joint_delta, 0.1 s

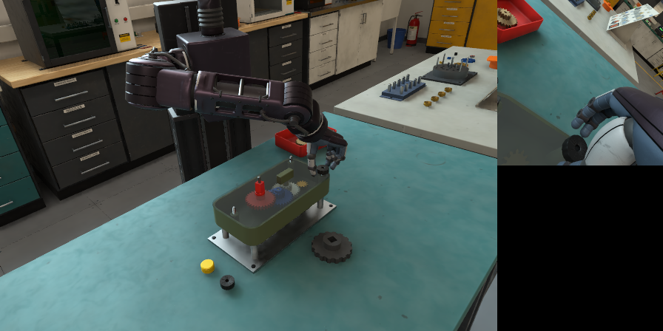R joints 102 15 -105 85 131 -52 -51, 461 101 112, 0 0 -100, -26 97 0, 37, tips 13 14 104, 20 64 105, 5 63 105, -9 34 55, -19 34 49. Torso joints 603. Camera 1030 -273 518, -81 29 -51, 37 93 -6

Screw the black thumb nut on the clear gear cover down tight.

R497501501494501495495493t500506500i500496500m500495500r500500499l501499501
